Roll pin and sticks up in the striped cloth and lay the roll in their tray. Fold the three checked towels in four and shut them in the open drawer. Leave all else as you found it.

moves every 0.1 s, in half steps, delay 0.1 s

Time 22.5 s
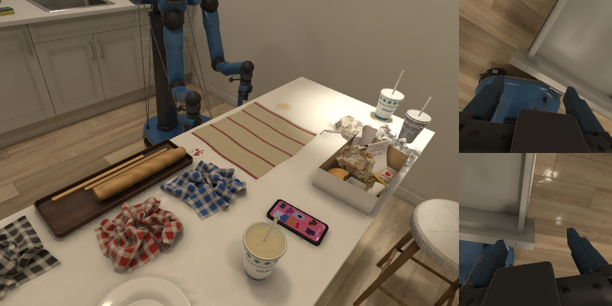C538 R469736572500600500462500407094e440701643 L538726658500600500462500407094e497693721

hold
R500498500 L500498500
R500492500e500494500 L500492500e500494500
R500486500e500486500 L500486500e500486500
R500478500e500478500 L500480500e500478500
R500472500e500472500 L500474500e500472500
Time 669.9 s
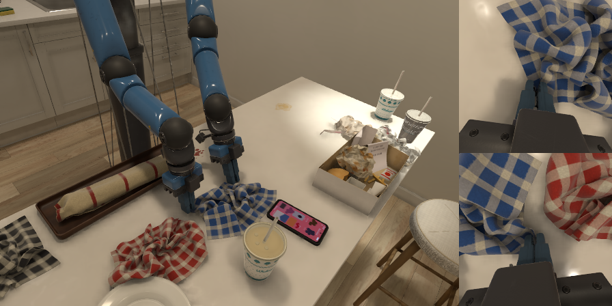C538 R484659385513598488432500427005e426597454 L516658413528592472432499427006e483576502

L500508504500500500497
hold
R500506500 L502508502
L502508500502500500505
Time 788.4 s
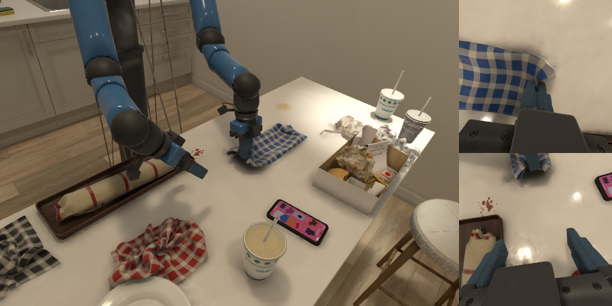C538 R484633401548576544573493432094e419595446 L525650435511599487427499431004e489590517

hold
L500504502
L498508502502500500500
L498512500504500500500
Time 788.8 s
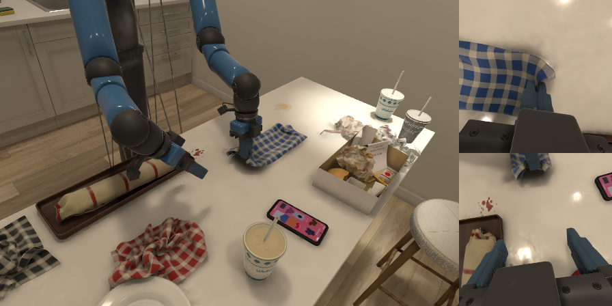C538 R484633401548576544573493432094e419595446 L525651435511599488427500431004e489590517

L498514498506500502500
L496518500506500502500
L496516500506500502500
L498518502506500502500
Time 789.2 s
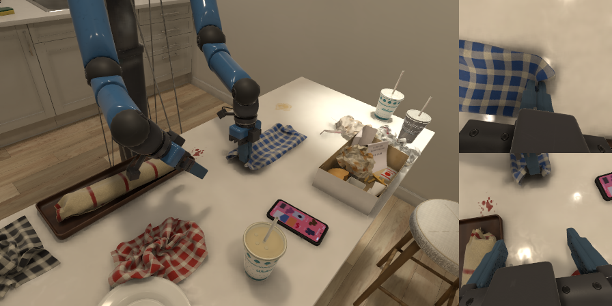C538 R484633401548576544573493432094e419595446 L524655435510599493427502431004e490587514

L498516500506500502500
L498512500
L498508500504500500500
hold
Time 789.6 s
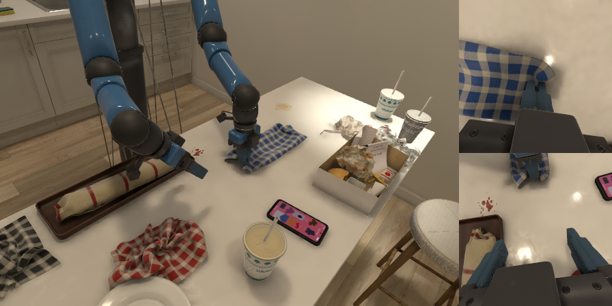C538 R484633401548576544573493432094e419595446 L524658435510599496427504431004e490583511

hold
L500502502
hold
hold
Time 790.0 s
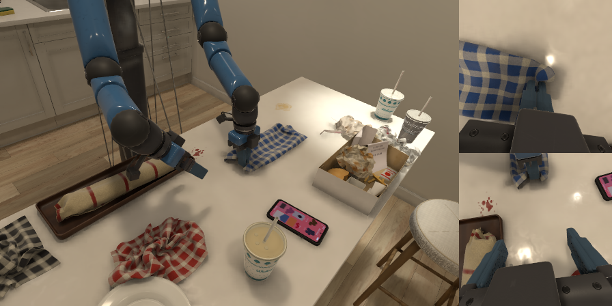C538 R484633401548576544573493432094e419595446 L524658435510599497427505431004e491583510

hold
L500498500500500500516
L500496500500500500534
hold
hold
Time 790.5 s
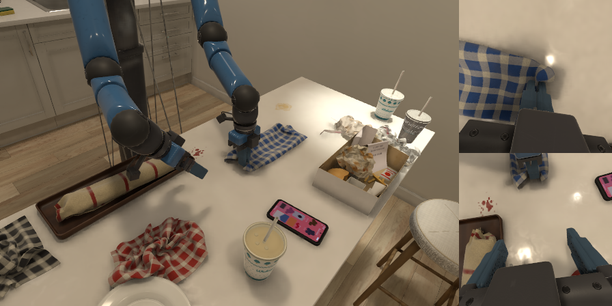C538 R484633401548576544573493432094e419595446 L524658435510599497427505431004e491583510

hold
hold
hold
hold
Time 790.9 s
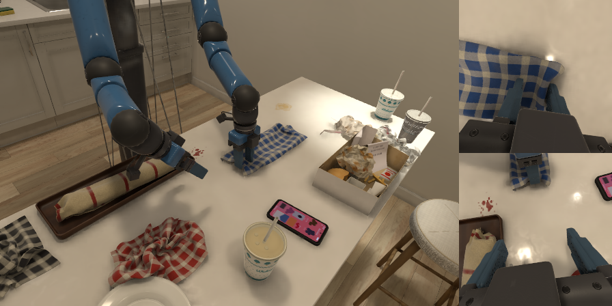C538 R484633401548576544573493432094e419595446 L524658435510599497427505431038e491583510

L498498498500500500506
L496498496
hold
hold
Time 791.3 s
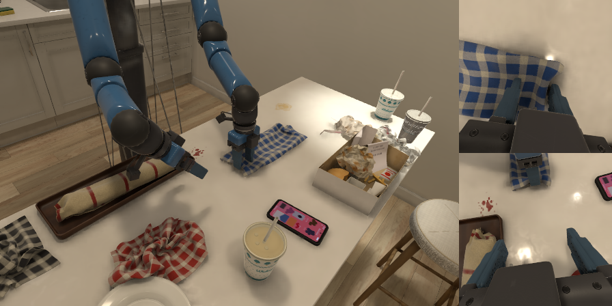C538 R484633401548576544573493432094e419595446 L523658435510599497427505431044e490583510

hold
L500500500
L500504500
L500506500
L500504500
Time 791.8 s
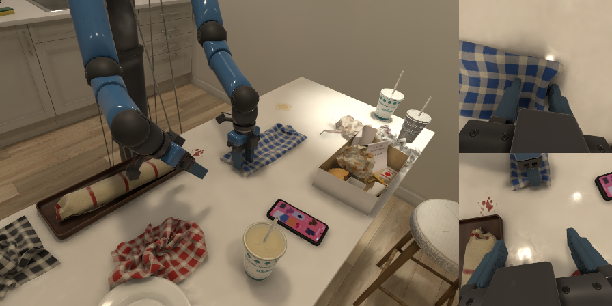C538 R484633401548576544573493432094e419595446 L523658435510599497427505431044e490582510

L500504500
L500506500
L500504500500500500493
hold
